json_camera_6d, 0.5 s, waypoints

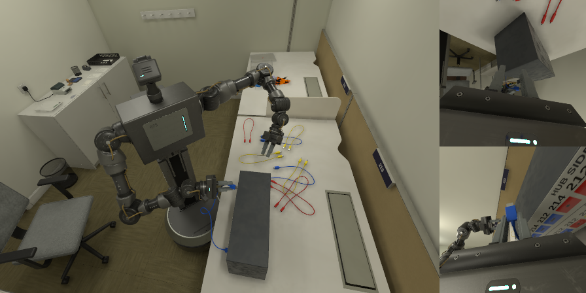R 53 197 1033, 99 -4 13, 0 96 29, 20. L 260 41 1166, -35 93 15, 49 32 -81, 32. Base. Camera 1127, -9 -70 -71
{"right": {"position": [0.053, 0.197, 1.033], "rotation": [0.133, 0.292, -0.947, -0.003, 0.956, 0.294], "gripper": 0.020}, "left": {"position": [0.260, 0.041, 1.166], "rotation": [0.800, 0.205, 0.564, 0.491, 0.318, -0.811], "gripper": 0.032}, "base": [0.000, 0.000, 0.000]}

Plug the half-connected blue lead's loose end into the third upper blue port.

{"right": {"position": [0.040, 0.191, 1.069], "rotation": [0.255, 0.016, -0.967, -0.114, 0.993, -0.014], "gripper": 0.000}, "left": {"position": [0.325, -0.004, 1.253], "rotation": [0.455, -0.168, 0.875, 0.875, 0.266, -0.404], "gripper": 0.032}, "base": [0.000, 0.000, 0.000]}
